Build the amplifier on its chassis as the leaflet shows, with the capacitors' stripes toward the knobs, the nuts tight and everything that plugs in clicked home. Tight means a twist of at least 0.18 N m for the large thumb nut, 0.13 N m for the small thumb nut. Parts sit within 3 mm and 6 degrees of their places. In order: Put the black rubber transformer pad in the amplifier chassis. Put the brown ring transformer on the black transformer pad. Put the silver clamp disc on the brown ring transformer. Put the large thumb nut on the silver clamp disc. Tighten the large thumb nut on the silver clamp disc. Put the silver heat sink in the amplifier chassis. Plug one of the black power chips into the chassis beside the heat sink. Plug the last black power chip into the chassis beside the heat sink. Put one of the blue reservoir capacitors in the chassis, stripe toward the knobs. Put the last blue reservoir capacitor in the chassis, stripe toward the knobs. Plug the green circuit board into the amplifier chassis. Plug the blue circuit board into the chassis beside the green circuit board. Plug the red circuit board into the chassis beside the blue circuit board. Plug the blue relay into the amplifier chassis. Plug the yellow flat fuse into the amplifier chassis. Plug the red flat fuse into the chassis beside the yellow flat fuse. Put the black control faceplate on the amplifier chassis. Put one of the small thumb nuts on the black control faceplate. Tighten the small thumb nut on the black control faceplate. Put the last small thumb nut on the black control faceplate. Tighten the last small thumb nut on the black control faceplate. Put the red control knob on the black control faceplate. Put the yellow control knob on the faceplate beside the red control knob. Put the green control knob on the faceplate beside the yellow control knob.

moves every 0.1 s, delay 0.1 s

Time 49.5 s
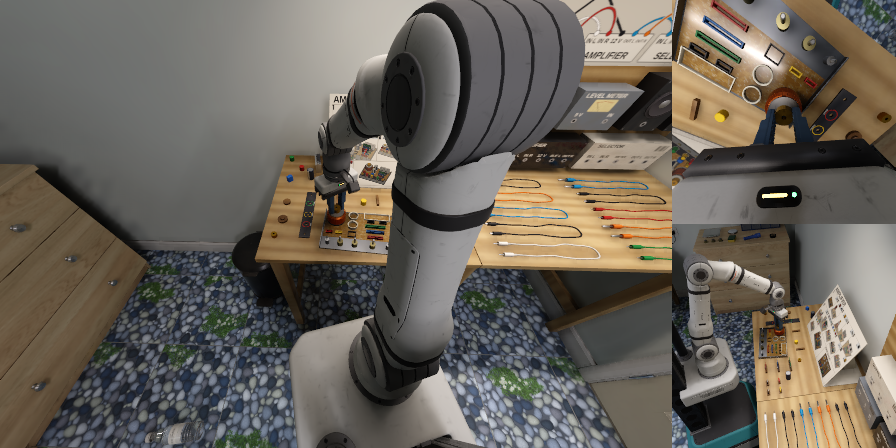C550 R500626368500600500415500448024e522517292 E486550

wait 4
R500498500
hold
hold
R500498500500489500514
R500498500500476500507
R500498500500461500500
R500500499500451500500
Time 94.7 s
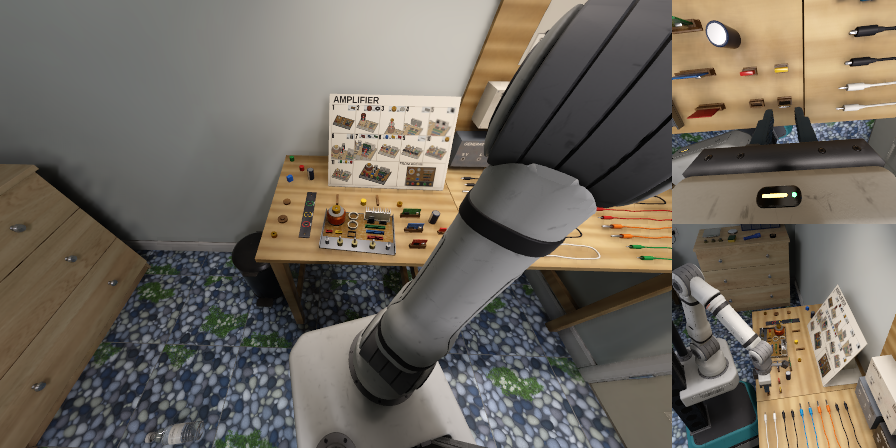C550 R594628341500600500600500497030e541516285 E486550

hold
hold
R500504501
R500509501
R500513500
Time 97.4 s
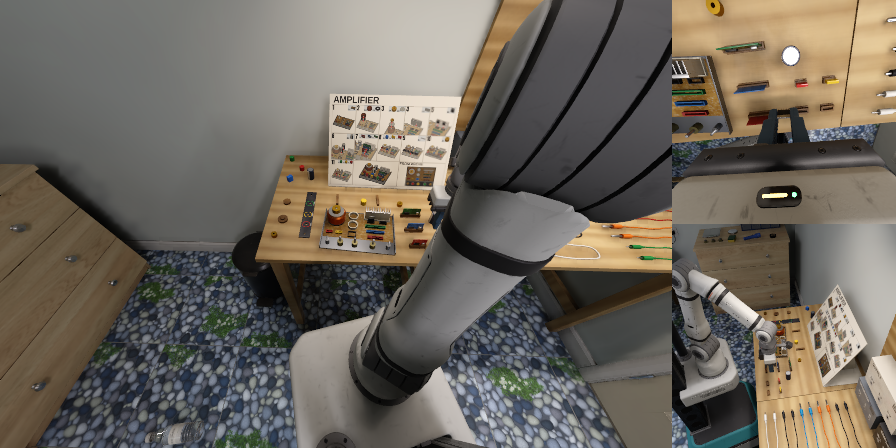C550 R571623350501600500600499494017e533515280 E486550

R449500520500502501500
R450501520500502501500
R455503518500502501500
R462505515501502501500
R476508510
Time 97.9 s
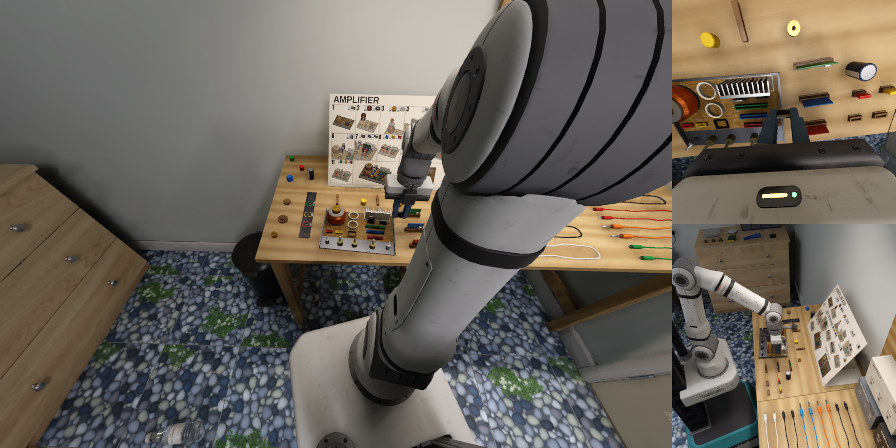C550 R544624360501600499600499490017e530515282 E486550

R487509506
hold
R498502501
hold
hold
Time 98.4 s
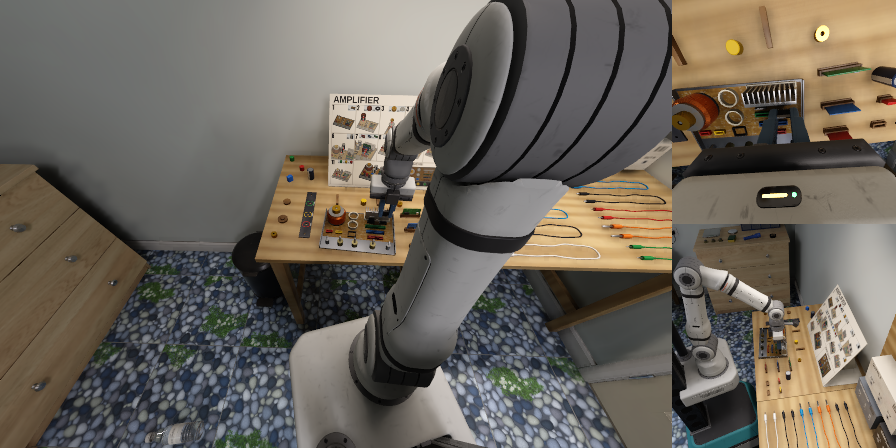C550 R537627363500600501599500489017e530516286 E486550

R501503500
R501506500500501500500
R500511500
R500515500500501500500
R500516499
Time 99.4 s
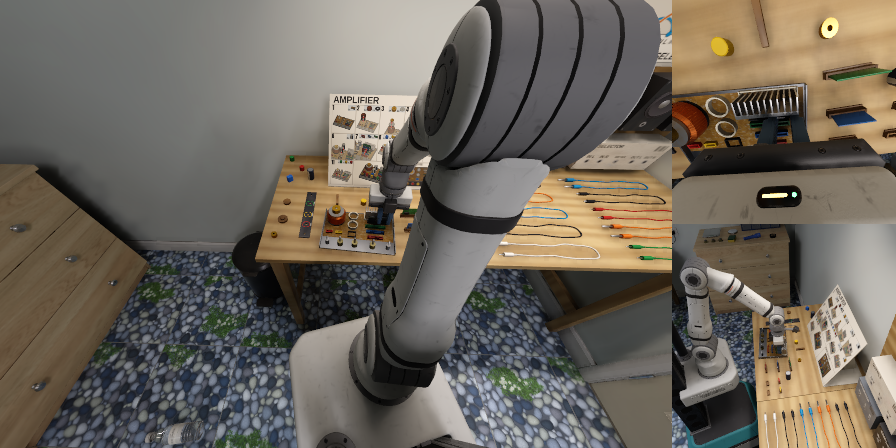C550 R537635363500600501599500488017e530517291 E486550

R500502500
R500501500499500500514
R500500500500500500510
R500500500500500500500
hold
R500500500
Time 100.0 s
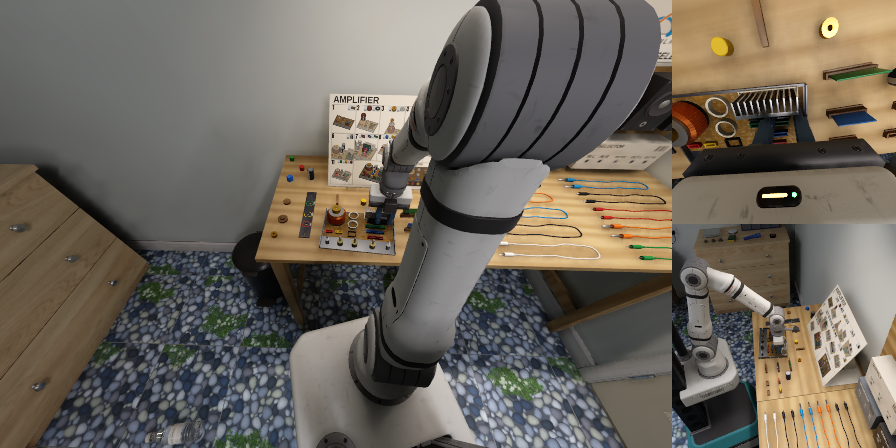C550 R537635363500600500599500488027e530517291 E486550

hold
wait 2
R500492500
R500484500
R500474500
R498470502500502500510
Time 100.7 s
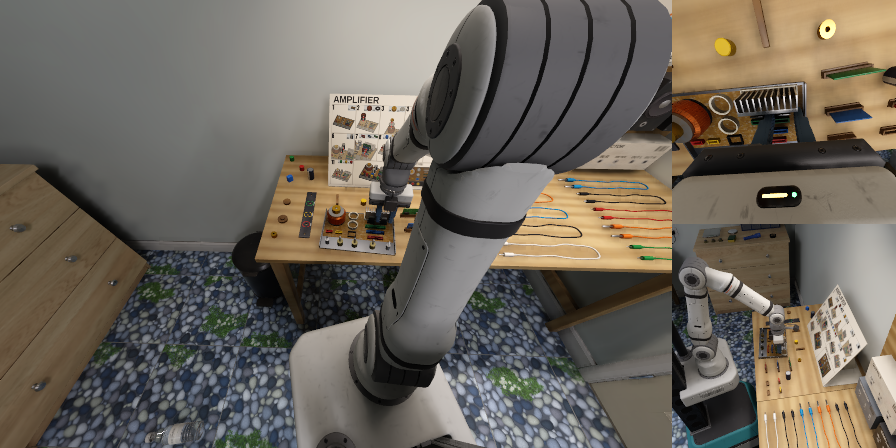C550 R537632363500600500599500488027e530516289 E486550

R489474510500506500500
R479483520500511500500
R469491530500515500500
R463496536500518500500
R460499540500520500500
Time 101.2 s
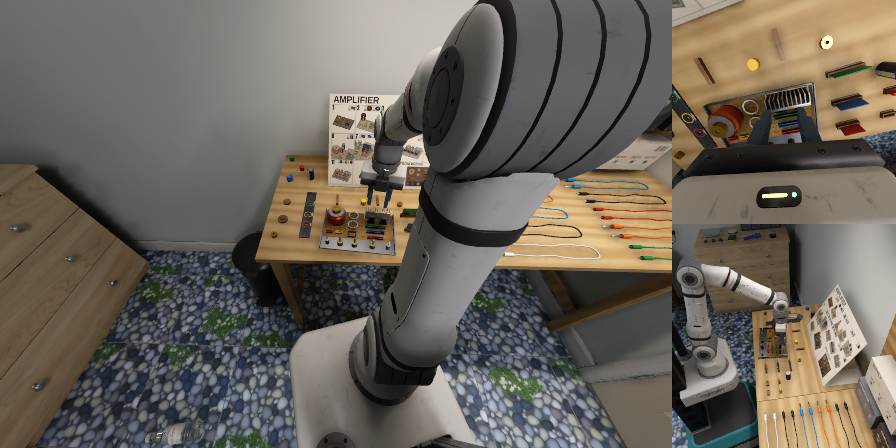C550 R529620371500600500596500473037e528516289 E486550

R459500541500520500500
R459500541500520501500
R459500540500519501500
R459500540500519501500
R458500540501520500500
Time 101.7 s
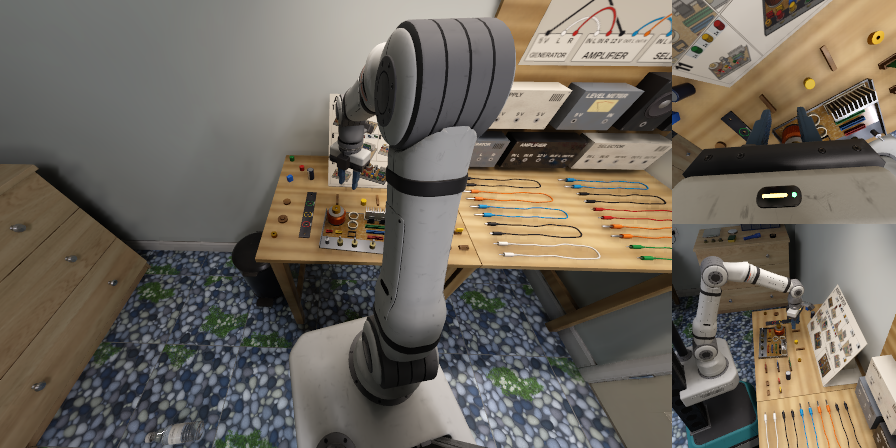C550 R506620394500600500579499439037e520524312 E486550

R459500540501520500500
R459500540501519501500
R460501540500519501500
R462503538500518500500
R469507530501515500500
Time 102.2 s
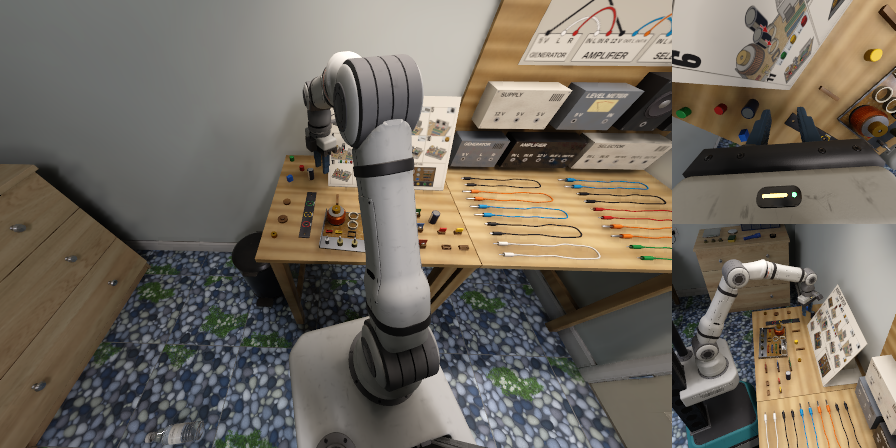C550 R486620413500600500555500417037e511533327 E486550

R478510521501511501500
R489512511501507501500
R497513504
R500508500
hold
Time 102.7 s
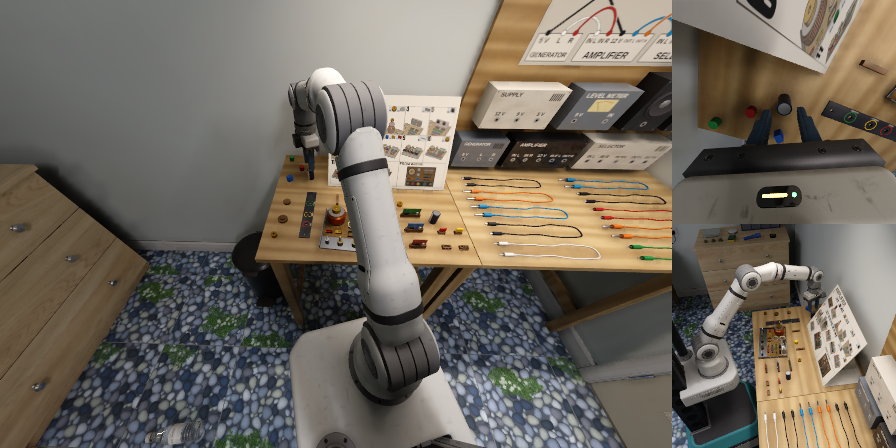C550 R476626422500600500539500408037e505542337 E486550

hold
hold
R500504500
R500509500
R500515500
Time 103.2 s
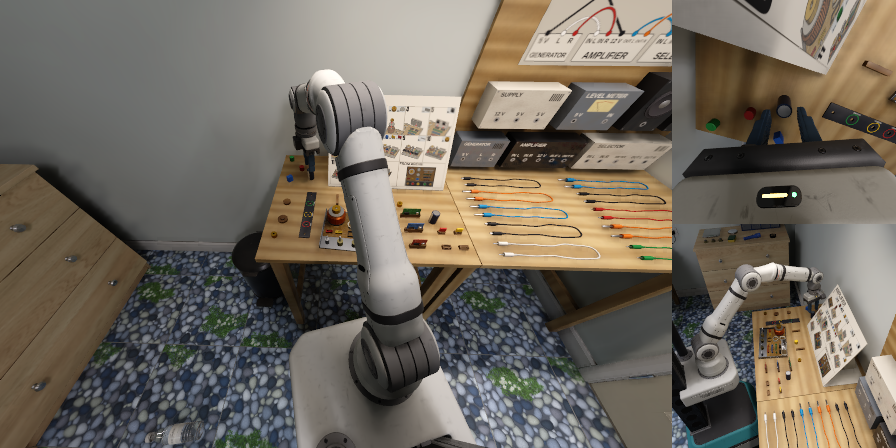C550 R476628423500600501539501408037e505542337 E486550

R500517500500500500492
R500514500
R500508500
R500503500
hold
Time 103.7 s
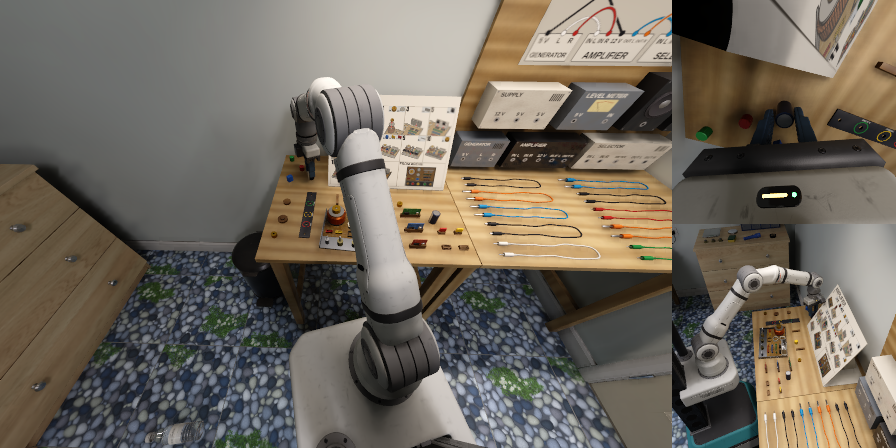C550 R476634423500600501539501408029e505544339 E486550

hold
R500500499500500500485
hold
hold
hold
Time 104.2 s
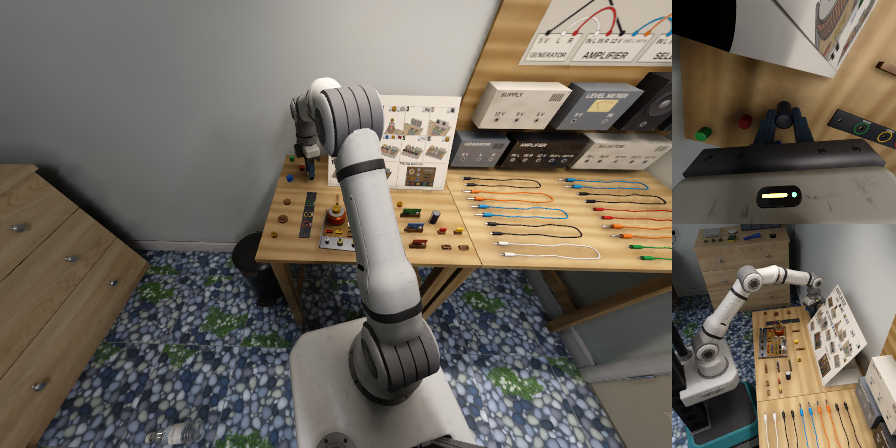C550 R476634422500600501539501408023e505544339 E486550

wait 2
R500493500
R501485499500499500500
R504475495500497500500
R509470488500494500500
R518472476500491500500
R526479465500490500500
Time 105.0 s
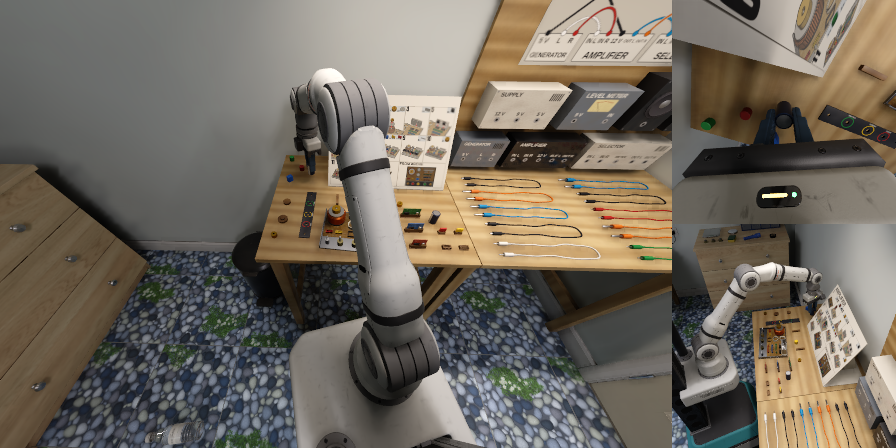C550 R478625420500600501543501410023e507540335 E486550

R530486459499489500500
R531492458499489499500
R531496457499489499500
R532498456500489500500
R532499456500489500500
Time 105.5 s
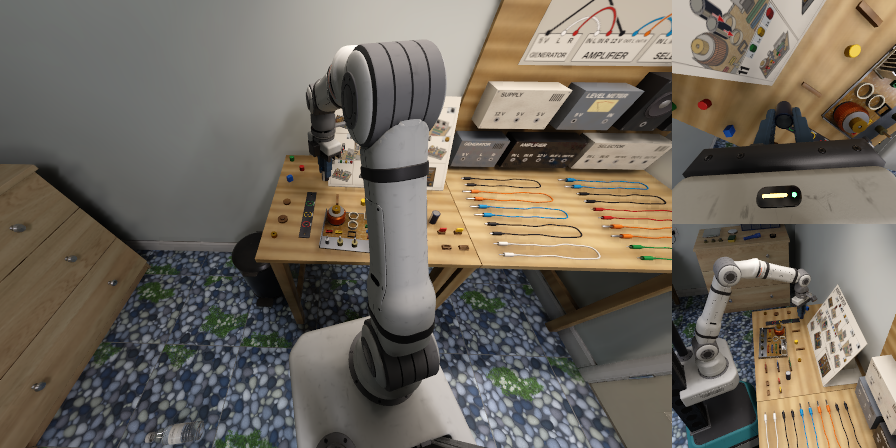C550 R493619400500600501560500420023e516526315 E486550

R532501457499489500500
R531505458499489499500
R530509460500489499500
R524514466500490500500
R518518475499492500500
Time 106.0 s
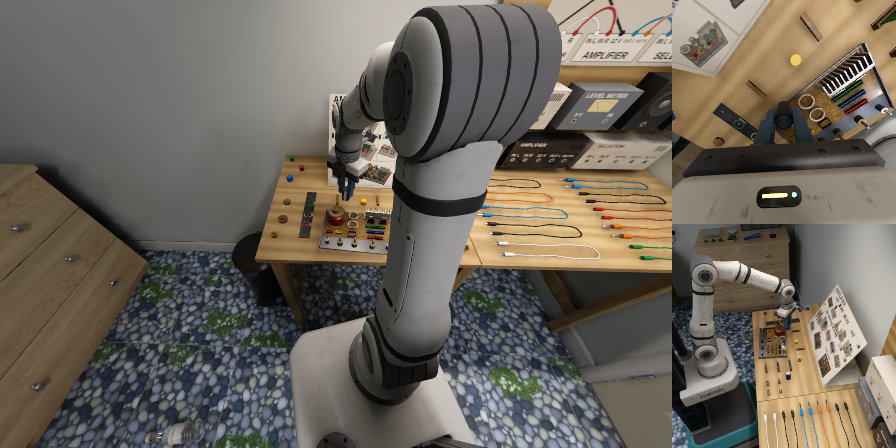C550 R509620377500600501575501434023e524518296 E486550

R510518487499495499500
R503513496
R500507499500499500500
hold
hold
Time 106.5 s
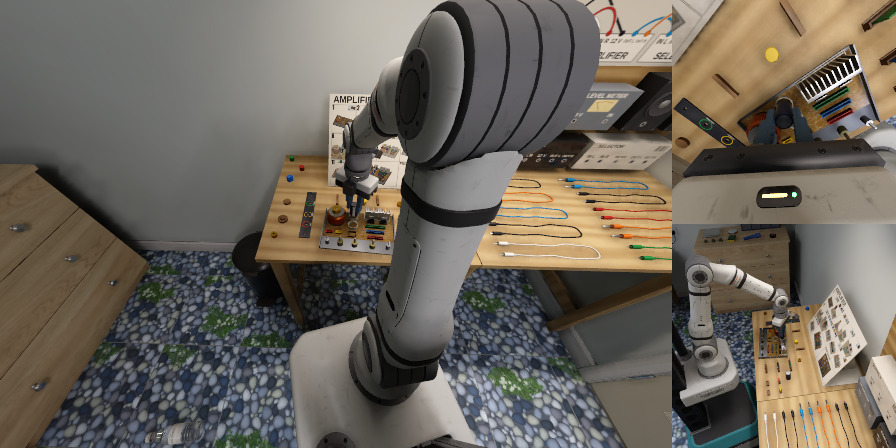C550 R514628370500600500581500441023e525517293 E486550

hold
R500502501
R500504500
R500507500
R500509500
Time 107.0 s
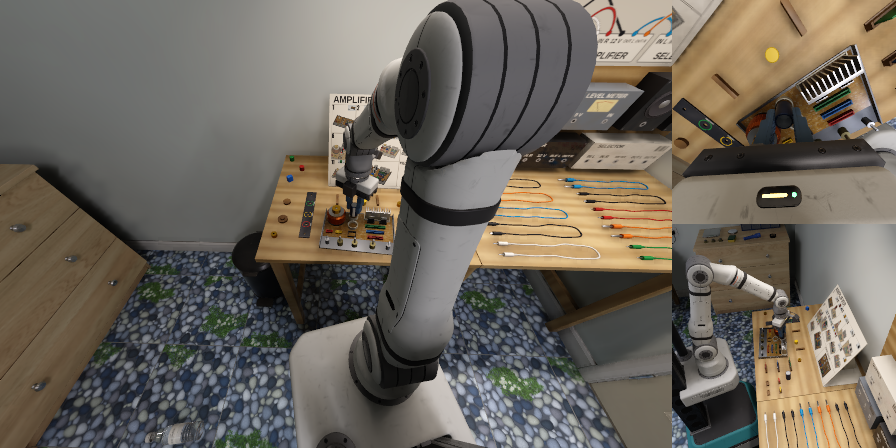C550 R514629371500600500581500441023e525517294 E486550

R500508500
R500505500
hold
hold
hold
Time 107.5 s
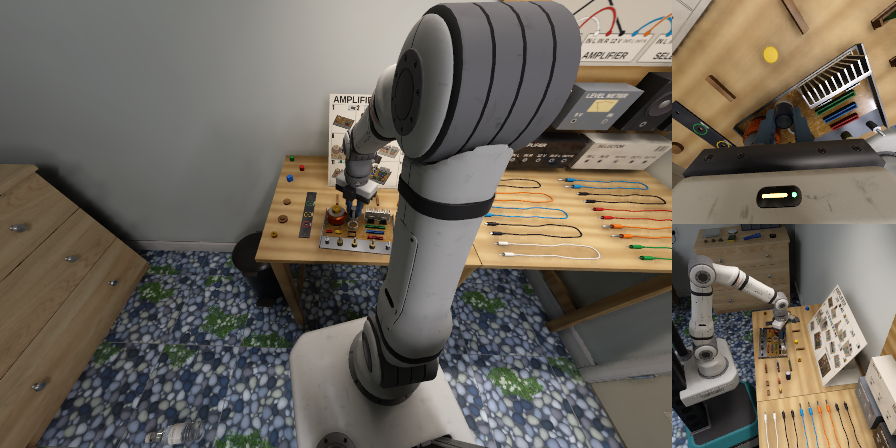C550 R514632370500600500581500441023e525518296 E486550

R500500500500500500515
R500500500500500500511
hold
hold
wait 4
R500492500
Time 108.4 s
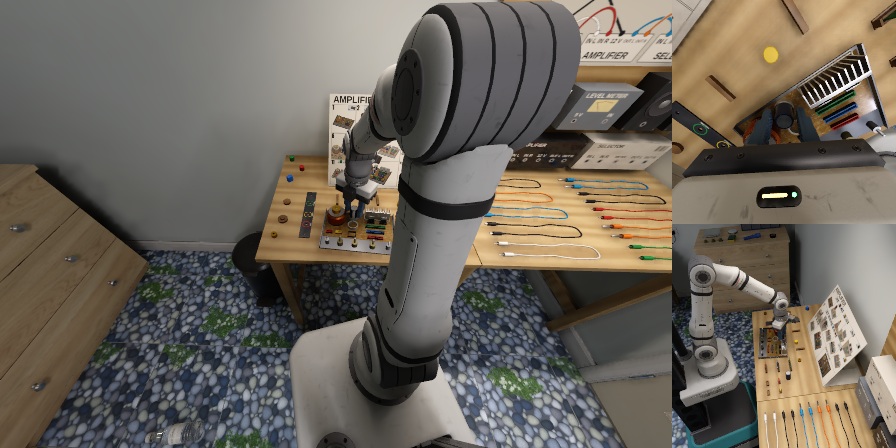C550 R514632371500600500581500441034e525518296 E486550

R500484500
R501478500500501500500
R504476499500502500500
R516479499500504500500
R531486498500507500503
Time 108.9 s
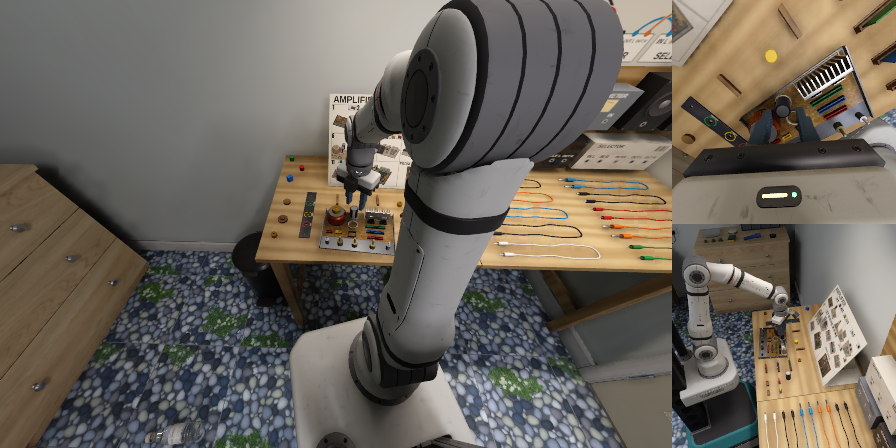C550 R516622370500600501580500439034e526517291 E486550

R544494498500510500500
R552498498500512500500
R556500497500513500500
R556500497500513499500
R556500497500513499500
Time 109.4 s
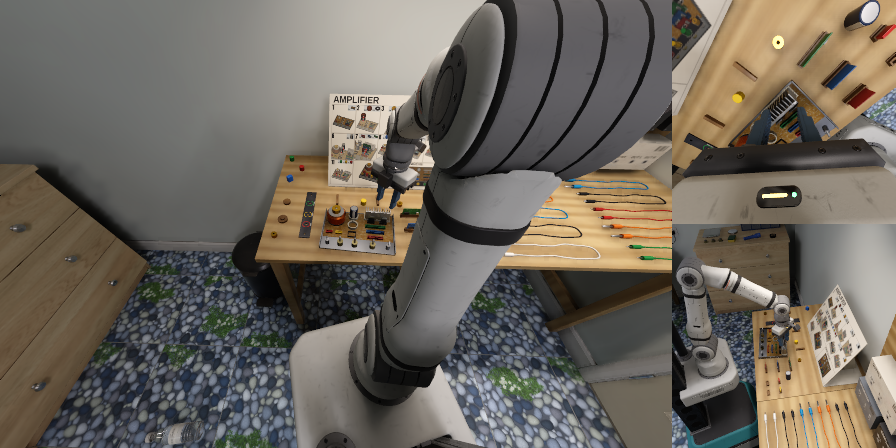C550 R541620369499600501566501425037e530516288 E486550

R556500497499512499500
R557501497499512499500
R555503498500512499500
R548507498500511499500
R539512498500509499500
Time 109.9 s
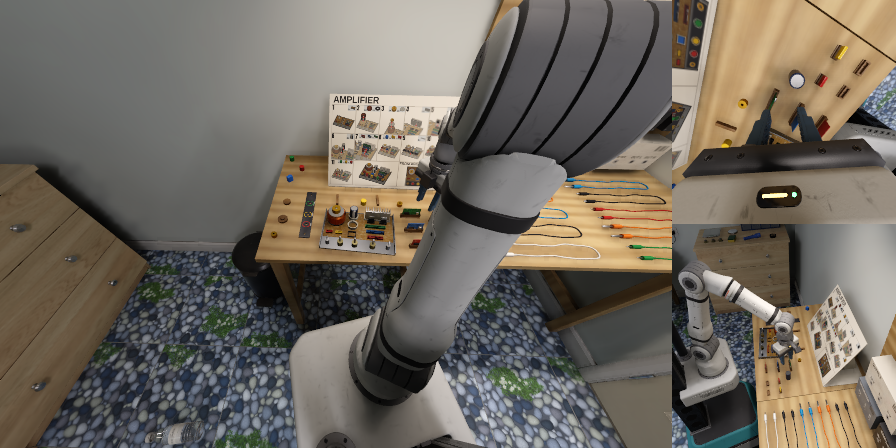C550 R570621368499600500548501412037e536517292 E486550

R524514499500506499500
R510512500500504499500
R502507500
hold
hold
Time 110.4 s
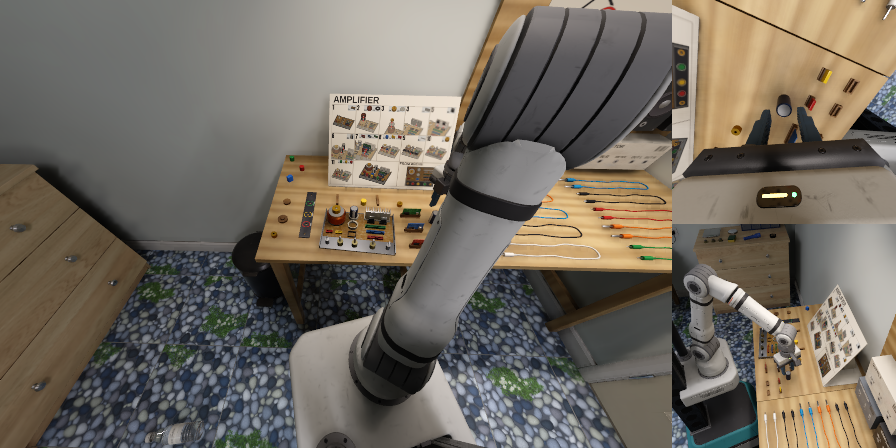C550 R578626367500600500540500408037e541519296 E486550

hold
R500494501
R500489500500498500500
R500491500500491500500
R500497500500484500500
R500500500500476500500
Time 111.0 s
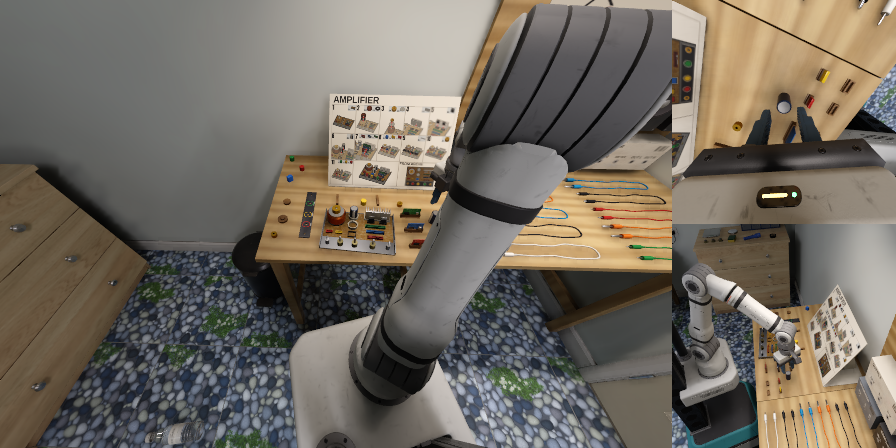C550 R578623367501600500545500411037e540518295 E486550

R500500500500471500500
R500500500500468500500
R500501500500467501500
R500501500500467501500
R501501500500468500500
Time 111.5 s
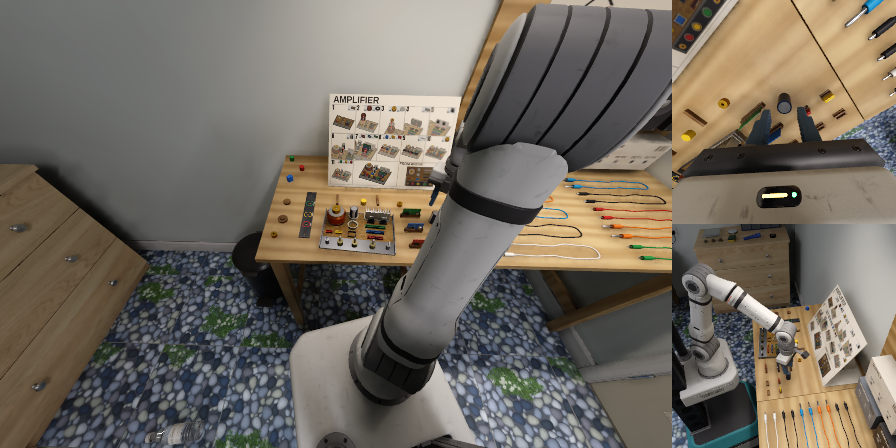C550 R578623367500600500587500450037e541518295 E486550

R500502500500468500500
R500502500500467500500
R500501500500467500500
R500501500500467500500
R500501500500468500500
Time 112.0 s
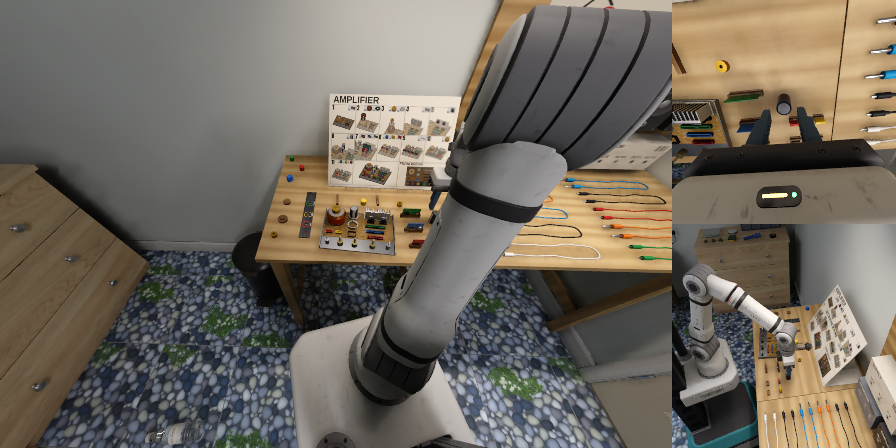C550 R578624367500600500600500502037e541518296 E486550

R500501500500468500500
R500501500501467500500
R500501500501467500500
R500501500500468500500
R500501500500469500500
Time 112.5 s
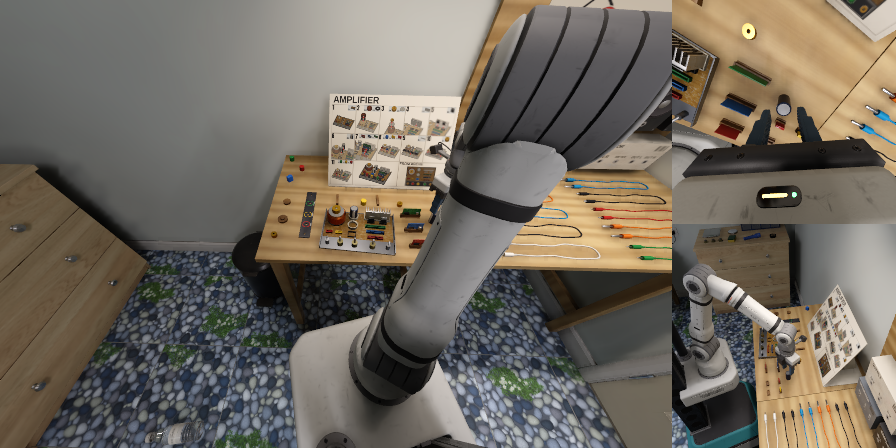C550 R578625367500600500582500558037e541518296 E486550

R500501500500472500500
R500501499500476500500
R500502500500484500500
R500503500500491500500
R500503500500496500500
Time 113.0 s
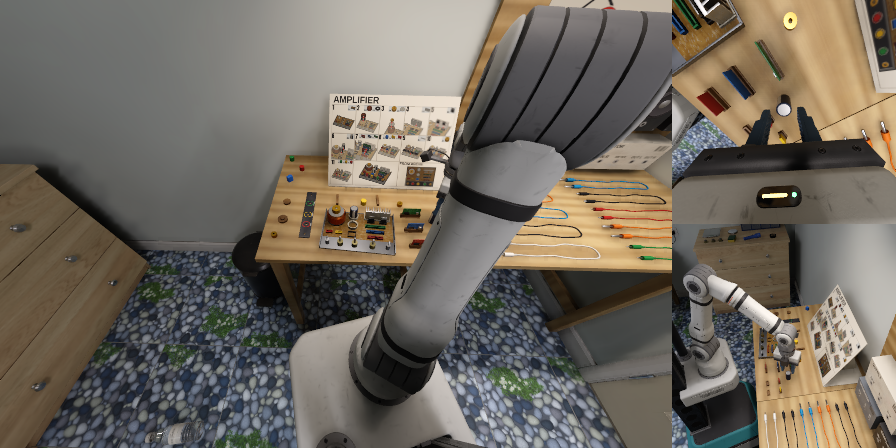C550 R578625367500600500547500588037e541518296 E486550

hold
hold
hold
R500493500
R500489500500503500500
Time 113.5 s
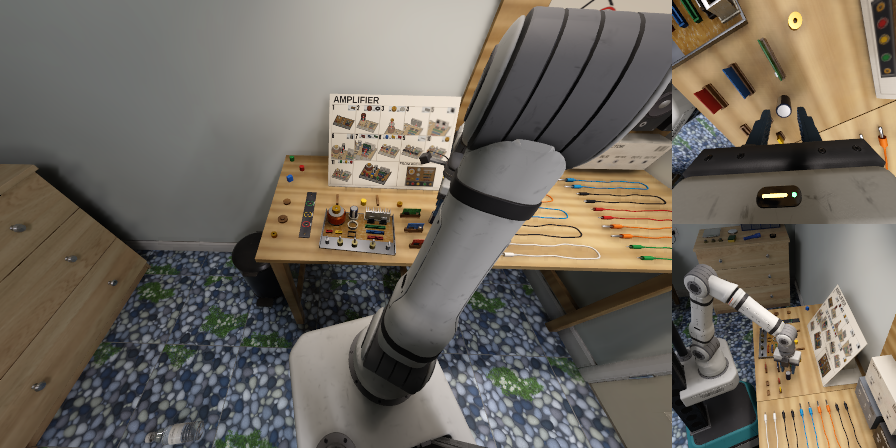C550 R578625367500600500544500590037e541518296 E486550

R500491500500510500500
R500497500500518500500
R500499500500526500500
R500499499500531500500
R500500500500532500500
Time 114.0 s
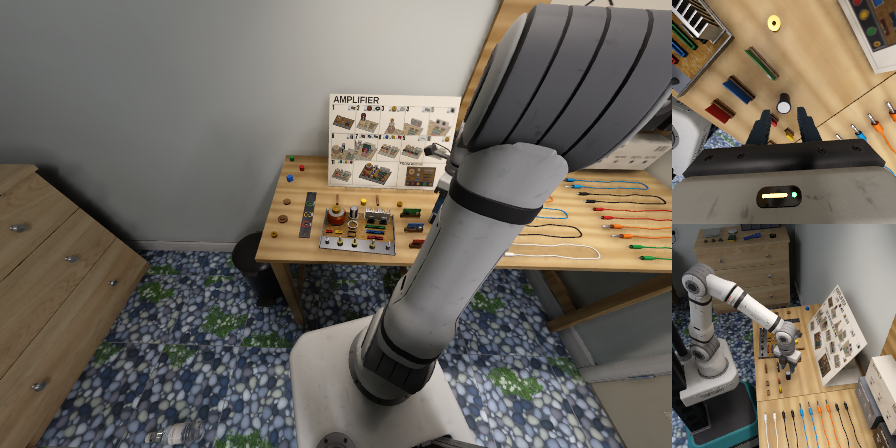C550 R578623367500600500569500572037e540518295 E486550

R500500500500532500500
R499501500500533500500
R499501500500533500500
R500501500499533500500
R500500500499533500500
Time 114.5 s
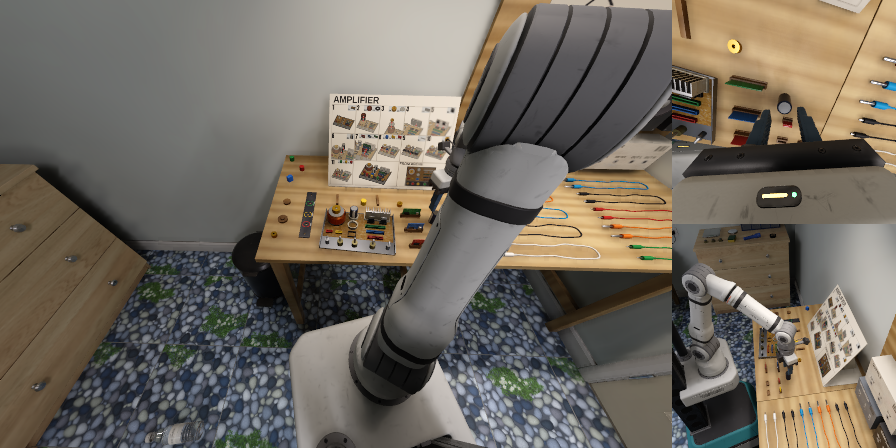C550 R578623367500600500598500521037e540518295 E486550

R500500500500533500500
R500500500500533500500
R500501500500533500500
R500501500500533500500
R500501500500533500500
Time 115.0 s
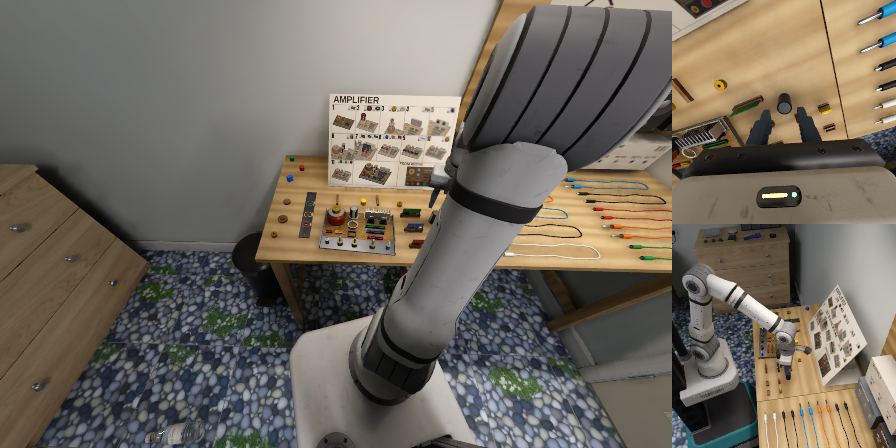C550 R578624367500600500592500461037e541518295 E486550

R500500500500533500500
R500500500500533500500
R500500500500533500500
R500501500500533500500
R500501500500533500500
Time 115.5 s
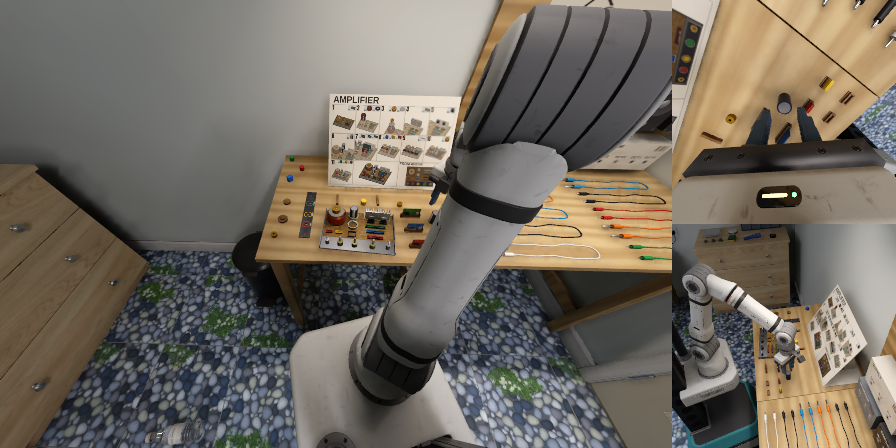C550 R578624367500600500554500416037e541518295 E486550

R500501500500533500500
R500500500500533500500
R500500500500533500500
R500500499500533500500
R500501500500532500500
